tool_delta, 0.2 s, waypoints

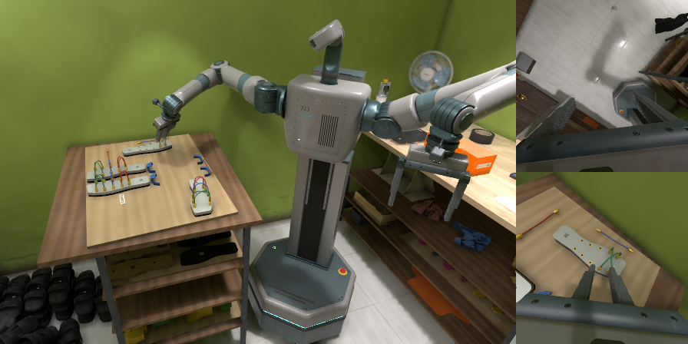R -458 729 1558, -38 82 42, 59 -13 79, 33. L 451 513 720, 0 100 0, -91 0 42, 128. Base. Camera 833, 2 51 86, 100 -4 0

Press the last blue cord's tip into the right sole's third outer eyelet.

R514504493491492479500 L500500501 B500500500
